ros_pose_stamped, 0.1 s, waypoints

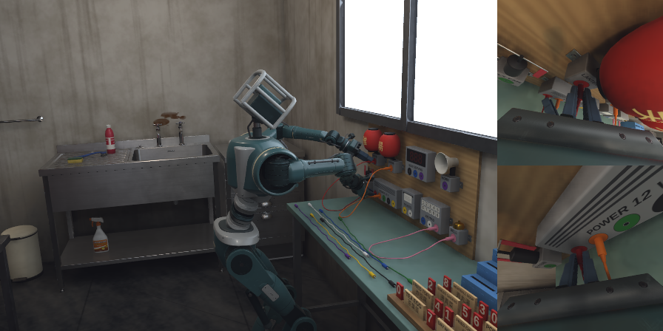R 625 188 76, 76 37 -53, 1 -82 -57, 11. L 624 211 236, 76 -40 -52, -1 -80 61, 12. Base. Camera -369 -1802 717, 19 96 -22, 98 -20 -4
right_pose: {position: {x: 0.6250, y: 0.1882, z: 0.0763}, orientation: {x: -0.866, y: 0.120, z: -0.403, w: 0.271}}
right_gripper: {position: 0.0114}
left_pose: {position: {x: 0.6245, y: 0.2115, z: 0.2365}, orientation: {x: 0.861, y: 0.129, z: 0.396, w: 0.292}}
left_gripper: {position: 0.0116}
base: {forward: 0.0000, left: 0.0000, turn_left: 0.000}

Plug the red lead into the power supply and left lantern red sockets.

right_pose: {position: {x: 0.6438, y: 0.1824, z: 0.0781}, orientation: {x: -0.861, y: 0.122, z: -0.417, w: 0.265}}
right_gripper: {position: 0.0002}
left_pose: {position: {x: 0.6381, y: 0.2143, z: 0.2363}, orientation: {x: 0.856, y: 0.136, z: 0.406, w: 0.291}}
left_gripper: {position: 0.0003}
base: {forward: 0.0005, left: -0.0003, turn_left: -0.001}
